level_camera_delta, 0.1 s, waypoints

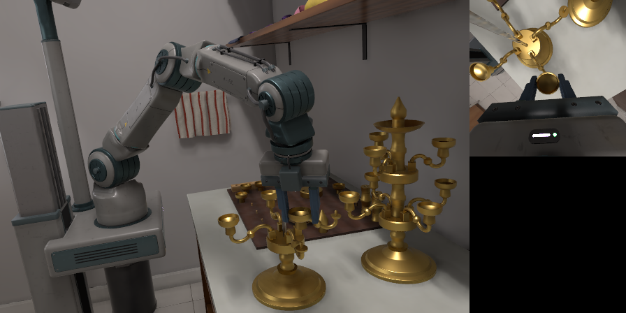R 94 270 631, 8 98 20, 94 -1 -35, 42. Base. Camera 479, -2 23 97, 100 10 0

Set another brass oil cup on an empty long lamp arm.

R500502496500500500490 B500500500
